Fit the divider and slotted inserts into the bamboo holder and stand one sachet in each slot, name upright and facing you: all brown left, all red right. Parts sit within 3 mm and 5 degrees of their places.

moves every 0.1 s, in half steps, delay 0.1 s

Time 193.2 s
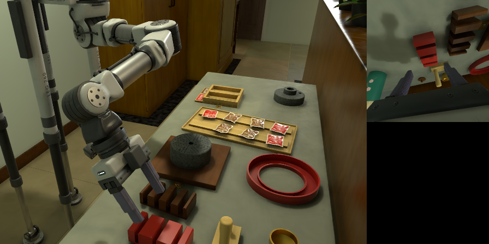C528 R485615361548585480540499592078e487551458

R501530496
hold
hold
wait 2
R516506504
R529514509
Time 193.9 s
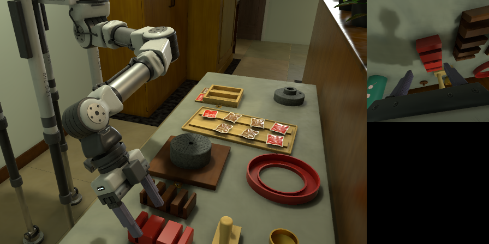C528 R486617361548585479540500592078e487554458

R531532510
R521544505e507518506
R510542502e502516500
R504532501e499510498
R500518500e499506498
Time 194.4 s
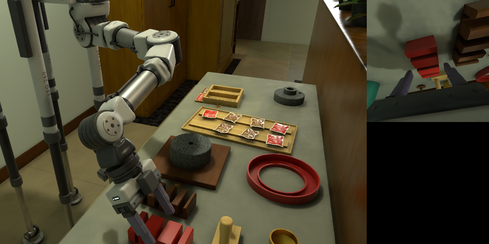C528 R491626362548585479540500592078e489558459

Re498500500
R500500500
hold
hold
hold
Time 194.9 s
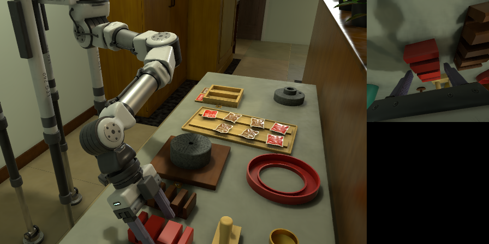C528 R491627362548585479540500592078e489558459

R500500500500500500460
R500500500502502500460
R500500500502502500460
R500500500500500500460
R500500500500500500460
R500500500500500500490
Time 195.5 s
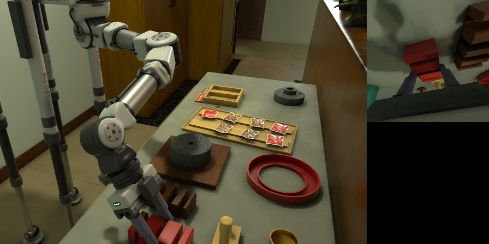C528 R491627362548585479541499591058e489558459

R500500500500500500490
R500500500500500500490
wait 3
R500474502
R501444504
R503412513
R506400526500498498500
